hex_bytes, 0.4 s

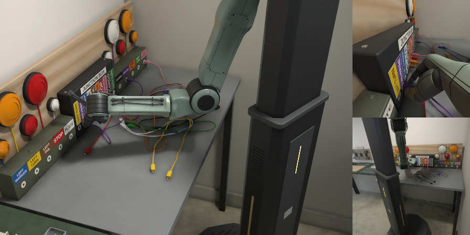R -338 827 1279, -52 81 25, 43 0 90, 4, tips 20 41 148, 21 76 151, 8 54 76, -13 51 68. Base. Camera 880, -1 54 84, 100 1 0

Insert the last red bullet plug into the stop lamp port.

828801788800800800F3F7FE7E77FF8017F47F38017F986A8017E4876800800800
